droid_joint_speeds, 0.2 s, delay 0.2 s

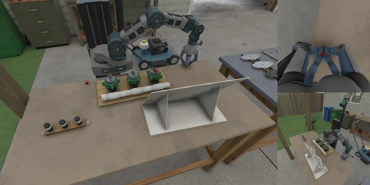R joints -30 -54 51 61 0 67 115, 254 586 30, 0 0 -100, 86 -51 0, 14, tips 0 -18 155, 16 0 155, 0 16 156, -17 0 155. Torso joints 583. Base. Camera 1021 -12 647, -67 19 -72, 28 96 -1

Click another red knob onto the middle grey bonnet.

[0.54, -0.49, -0.60, 0.70, 0.03, -0.11, 0.04, 1.00, 0.000, 0.000, 0.000, 0.000, 0.000, 0.000, 0.000, 0.000, 0.000, 0.000, 0.000, 0.000, 0.000, 0.000, 0.000, 0.00]
